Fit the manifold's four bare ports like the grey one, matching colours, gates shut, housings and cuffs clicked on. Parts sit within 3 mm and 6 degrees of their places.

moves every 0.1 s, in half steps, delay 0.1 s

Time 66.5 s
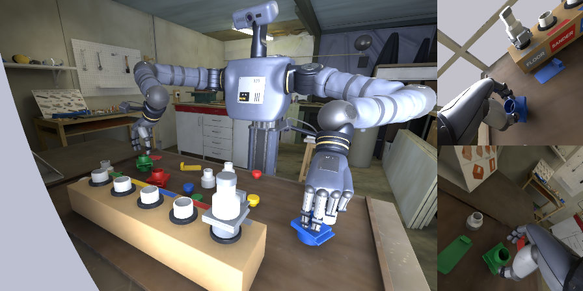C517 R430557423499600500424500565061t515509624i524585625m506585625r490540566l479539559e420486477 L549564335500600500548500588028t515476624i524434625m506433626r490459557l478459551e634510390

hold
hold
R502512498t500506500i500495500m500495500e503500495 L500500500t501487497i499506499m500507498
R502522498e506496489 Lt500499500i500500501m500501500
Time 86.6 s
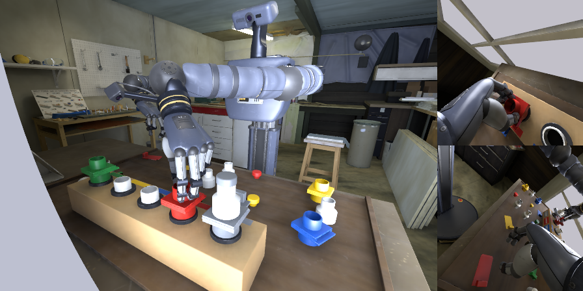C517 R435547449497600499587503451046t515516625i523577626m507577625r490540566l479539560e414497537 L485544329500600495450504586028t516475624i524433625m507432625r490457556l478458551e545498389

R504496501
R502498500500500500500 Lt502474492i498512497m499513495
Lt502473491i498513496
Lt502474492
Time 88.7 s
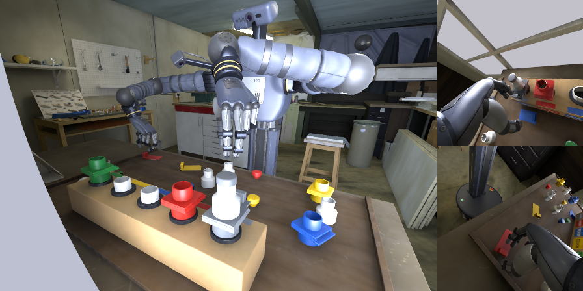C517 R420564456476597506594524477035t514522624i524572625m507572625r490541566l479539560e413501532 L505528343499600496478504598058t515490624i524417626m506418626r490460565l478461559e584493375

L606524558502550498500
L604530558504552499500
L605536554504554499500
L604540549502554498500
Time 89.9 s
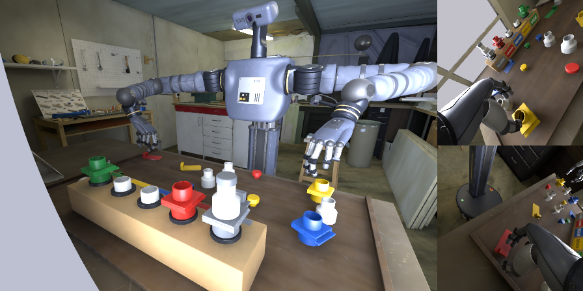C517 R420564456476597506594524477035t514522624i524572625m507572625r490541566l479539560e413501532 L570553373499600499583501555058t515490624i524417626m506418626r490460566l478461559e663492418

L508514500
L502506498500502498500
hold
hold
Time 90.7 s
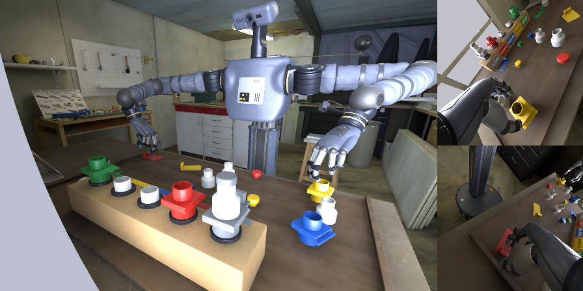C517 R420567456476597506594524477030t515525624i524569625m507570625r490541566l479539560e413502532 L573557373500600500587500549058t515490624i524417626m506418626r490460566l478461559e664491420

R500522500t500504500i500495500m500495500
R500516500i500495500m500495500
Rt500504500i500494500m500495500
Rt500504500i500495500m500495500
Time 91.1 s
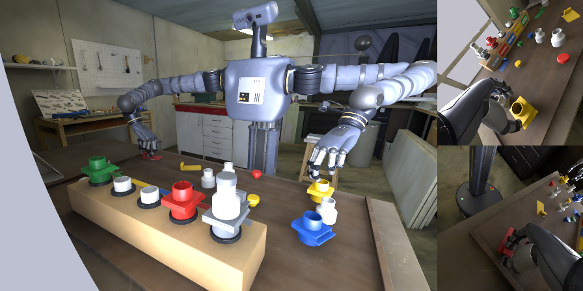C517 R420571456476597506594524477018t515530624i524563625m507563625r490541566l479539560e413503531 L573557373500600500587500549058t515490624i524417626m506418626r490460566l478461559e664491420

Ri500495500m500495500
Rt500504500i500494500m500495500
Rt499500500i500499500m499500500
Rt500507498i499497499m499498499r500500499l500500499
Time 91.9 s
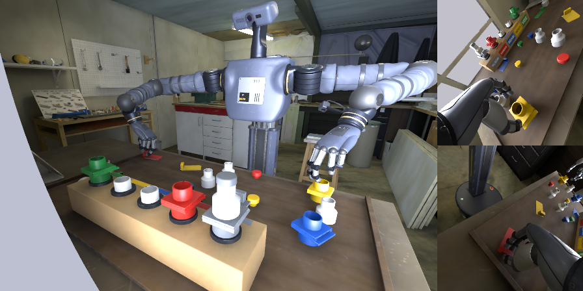C517 R420569456476597506594524476008t515535624i524558625m506558625r490541564l479539557e413503531 L573556373500600500587500549058t515490624i524417626m506418626r490460566l478461559e664491420

R553470428498536498500t502515495m499491496l500500498
R564468412498544498500r500500497l500500498 L500500500
R568468404497548497500r500500497l500500498
R570470403497550495500e497502428
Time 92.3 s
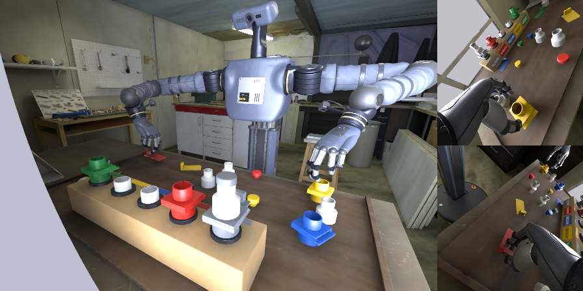C517 R429564444479597510588523458007t515535624i523557626m507558625r490540561l479540555e412504522 L573556373500600500587500549058t515490624i524417626m506418626r490460566l478461559e664491420

R572470403497550495500r500501497l500501498e501498422
R572470403497550497500e506500415
R571472401497550497500e511502412
R571474401495552497500r499501499l500501499e516494409
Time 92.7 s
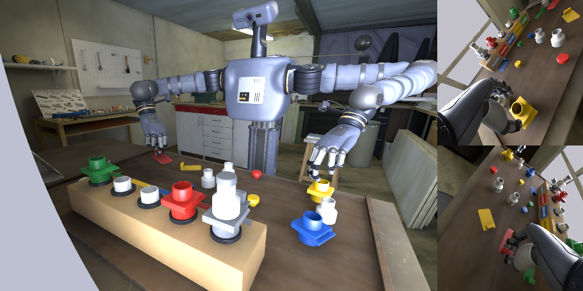C517 R446557421487598515564520426007t515535624i523557626m506558625r491541557l479541552e412504505 L573556373500600499587500549058t515490624i524417626m506418626r490460566l478461559e664491420

R572474403494552499500e523492405
R572474403494550499500
R572476403496550499500
R572476403496552499500
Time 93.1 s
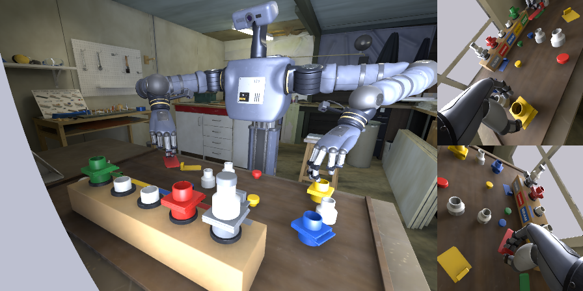C517 R462551399495599516532516407007t515535624i523557626m506558625r490542557l478542552e417503484 L573556373500600500587500549058t515490624i524417626m506418626r490460566l478461559e664491420

R572476403494552501500
R570476403494550501500e571480401
R572478403494550501500
R572480405496550501500
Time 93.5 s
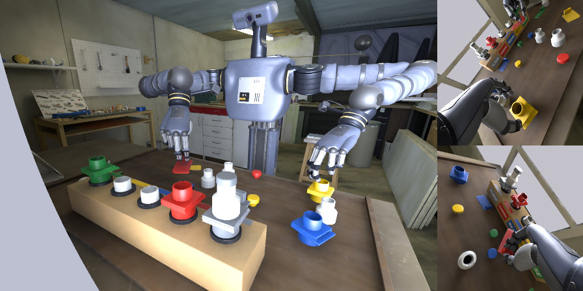C517 R479546378501599513495513401007t515535624i523557626m506558625r490542556l478542552e431501461 L573556373500600499587500549058t515490624i524417626m506418626r490460566l478461559e664491420

R569484411496548501500
R561486419496544501500
R546492440496534501500
R529498459498522502500
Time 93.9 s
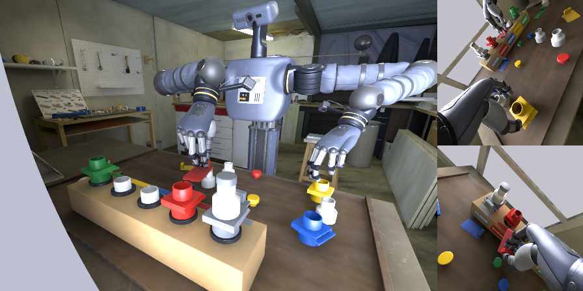C517 R494542358504599510461511408007t515535624i523557626m506558625r490542556l478542552e454497442 L573557373500600500587500549058t515490624i524417626m506418626r490460566l478461559e664491420

R513502478498512502500
R504504491498506502500
R501504496
hold
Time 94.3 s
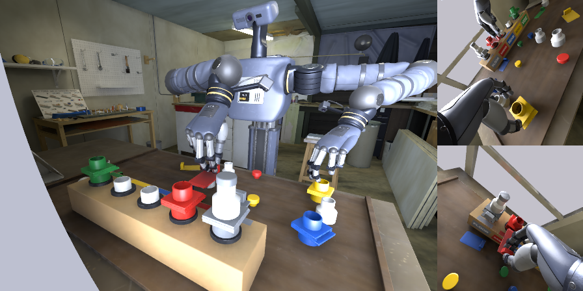C517 R498542352504600508451509413007t515535624i523557626m506558625r490542556l478542552e463497438 L573556373500600500587500549058t515490624i524417626m506418626r490460566l478461559e664491420

hold
Rt501515495r500501499l500500499
hold
hold
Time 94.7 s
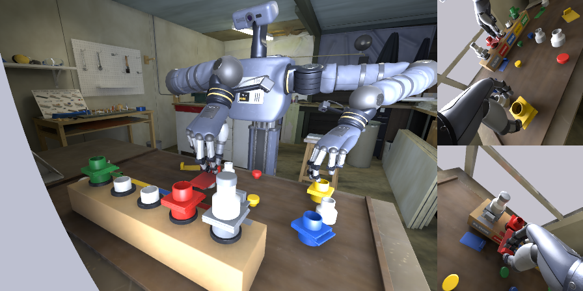C517 R499542352504600507451508413007t515535624i523557626m506558625r490542556l478542552e464497438 L573556373500600500587500549058t515490624i524417626m506418626r490460566l478461559e664491420

R498500502
hold
hold
hold
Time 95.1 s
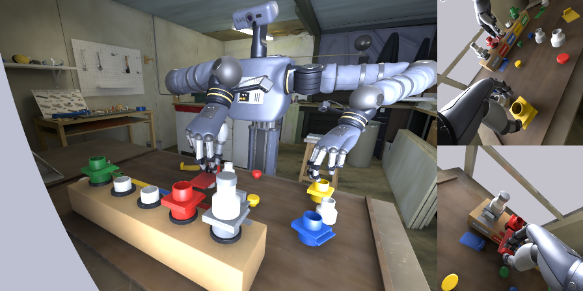C517 R498543352504600507451508413007t515535624i523557626m506558625r490543556l478542551e463497438 L573556373500600500587500549058t515490624i524417626m506418626r490460566l478461559e664491420

R498502500502502500500
R497504497
R497508495500502502500e504496499
R495508495500502502500
R495506495
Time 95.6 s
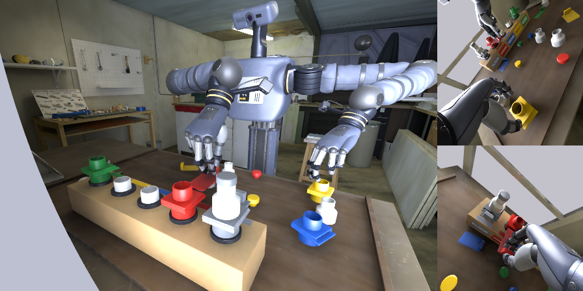C517 R498544352504600508450509414007t515535624i523557626m506558625r490543556l478542551e464497438 L573556373500600500587500549058t515490624i524417626m506418626r490460566l478461559e664491420

R495506495
R495504493
R496500491
R496500491
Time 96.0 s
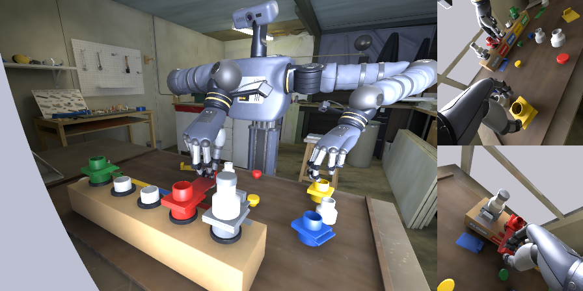C517 R497545350503600508449509414007t515535624i523557626m506558625r490543556l478542551e465497437 L573556373500600500587500549058t515490624i524417626m506418626r490460566l478461559e664491420

R496500491
R493500492
R493500492
R493500492498500502500
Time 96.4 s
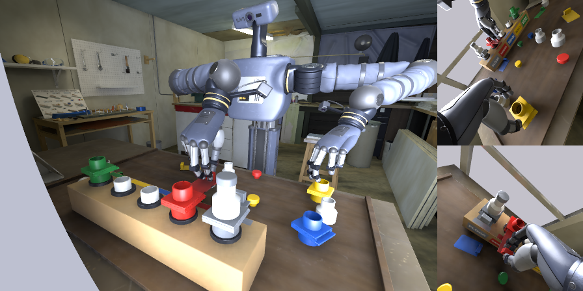C517 R496545348503600508449509414007t515535624i523557626m506558625r490543556l478542551e467497437 L573556373500600500587500549058t515490624i524417626m506418626r490460566l478461559e664491420

R495500493491500504500
R495500493486500507500
R495500493486500509500
R495498493488500510500
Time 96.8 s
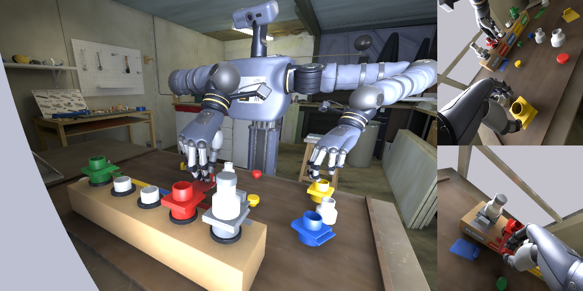C517 R495545346500600502449502414007t515535624i523557626m506558625r490543556l478542551e466497437 L573556373500600500587500549058t515490624i524417626m506418626r490460566l478461559e664491420

R495498493486500507500
R497498493486500507500t502514496i499490496
R495500495486500509500
R495500495486500509500
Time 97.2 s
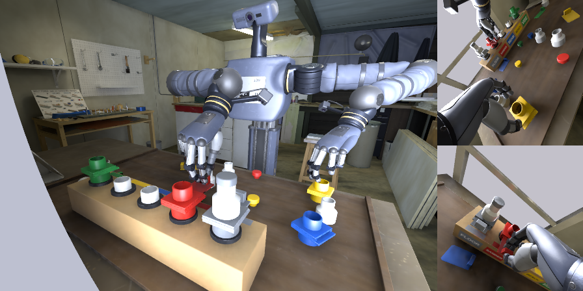C517 R493545344494600492449491414007t514536624i524557626m506558626r490543556l478542551e464498438 L573556373500600500587500549058t515490624i524417626m506418626r490460566l478461559e664491420

R495500493486500509500
R495500493486500509500e496498501
R495500493486500509500
R495500493486498507500
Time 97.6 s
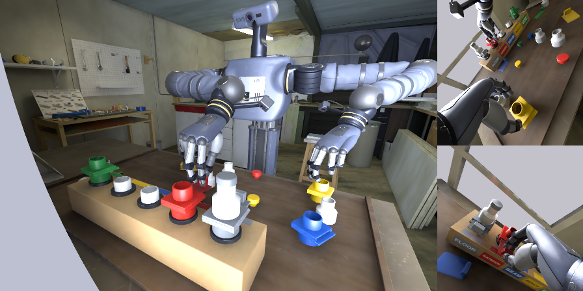C517 R492545342488598482450478416007t515536624i525557626m506558626r490543556l478542551e463498438 L573556373500600500587500549058t515490624i524417626m506418626r490460566l478461559e664491420

R495500493489498506500
R495500493491500504500e500512500
R494500490
R494500490498500502500e504516499
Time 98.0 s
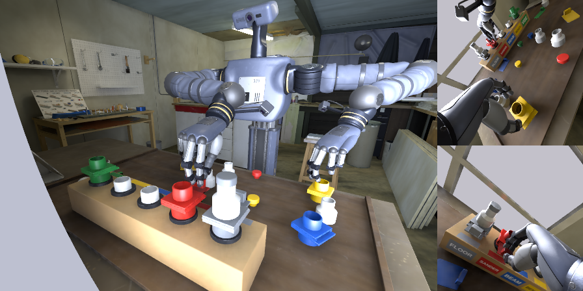C517 R491545341484595475452470417007t515536624i525557626m506558626r490543556l478542551e462500439 L573556373500600500587500549058t515490624i524417626m506418626r490460566l478461559e664491420

R495500493
hold
R497502497
hold
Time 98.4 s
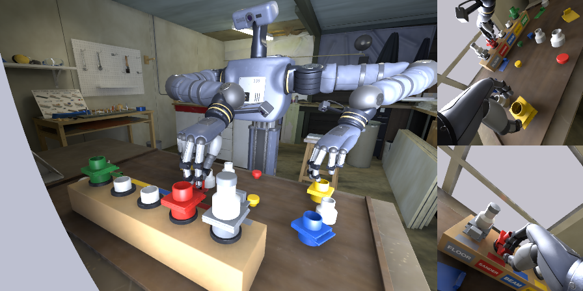C517 R491545339483595474452469418007t515535624i525557626m506558626r490543556l478542551e463501438 L573556373500600499587500549058t515490624i524417626m506418626r490460566l478461559e664491420

hold
Rt502509497i498492497m500493496 L500512500t500494500i500504499m500506499
R497500497t501503499i499498499m500498499 L500524500
Rt500499500i500501500m500501500 L498530500i500505500m500505500
R497498497t500498500i500503500m500503500 L498530498t499496500i500505500m500505500
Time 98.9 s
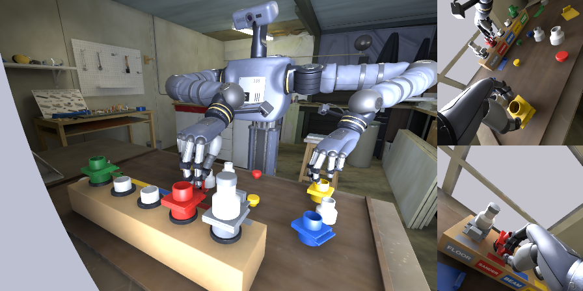C517 R491544339483595473452469418009t515534624i524557626m507558626r490543556l478542551e463502438 L573560373500600500587500549049t516485624i524421625m506423625r490460566l478461559e663491419

R497490497t500498500i500504500m500504500 L500524498t499496500i500505500
R498480500t500497500i500506500m500506500 L500516500t500496500i500505500m500505500
R496468507500496500500t500488500i500513500m500512500r500499502l500499501 L498508500t500496500i500505500m500505500
R494464517500488500500t500487500i500511500r500498506l501498505 Lt500496500i500504500m500505500
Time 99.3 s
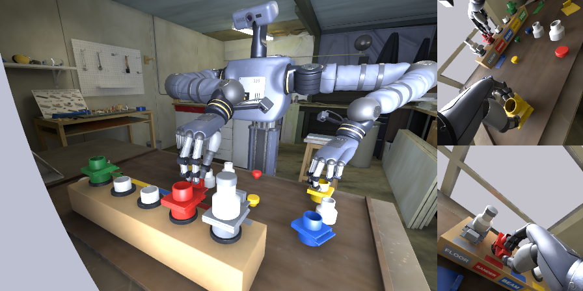C517 R490541339483595473452468418018t515530624i524563626m506563626r490543556l478542551e463500438 L573564373500600500587500549039t515481624i524427625m506428625r490460566l478461559e663492418

R487476542502470500500t500493500r500499505l501498504 Lt500496500i500505500m500505500
R478492571502450498500t500499500i499502500m500502500r500499503l501499506e387492565 L500498502t500496500i500505500m500505500
R468508591502436498500t500502500r500498503 Lt500501500i500505500m500499500
R468518601502430498500r500498503l500500504 Lt500494499i499502499m500503499
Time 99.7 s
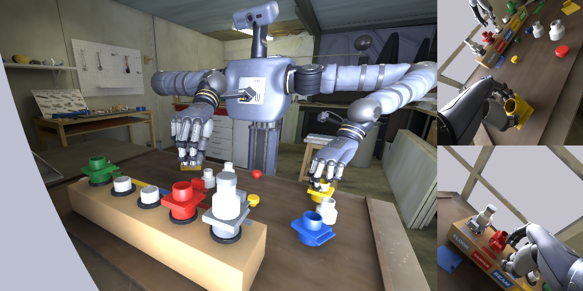C517 R488537347489595471471469410037t515520624i524572626m507572626r490541561l478539555e448498446 L573565373500600500587500549031t515478624i524432625m506432626r490460566l478461559e663492418

R469524604504426499500r500499503l500500502 L498488502t502480495i499507498m500509497r500500498l501500499
R472528600504428499500e414486610 L496480499t503472492i498510497m500512496r500500497l501500497
R475524587502436498500r500501502e440472589 L482478496t502479494i499509497m500510496
R478522573502446498500 L466480495t502477493i498512497m499512495r500500497
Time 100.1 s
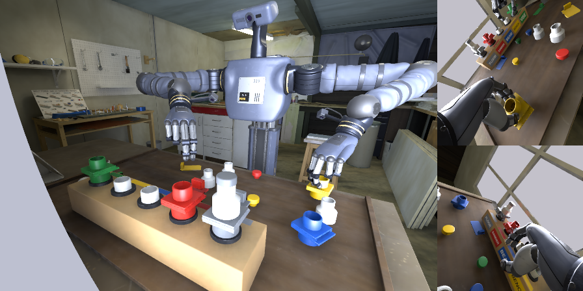C517 R481542371506596472526471408036t515522624i523572626m507572626r490539564l478539559e425498469 L572561373500600500587500549028t515476624i524432625m506433625r490460564l479461557e663492418

R480522565502452498500 L459482493500498500500r500500497l501500498
R480520561502454498500 L447478490l501499498
R480522561502456498500e481542551 L437478490500498500500r500500497l500499498
R480524561502454498500e488570546 L431476489500496500500t502475492i498513496m500513495l500500498
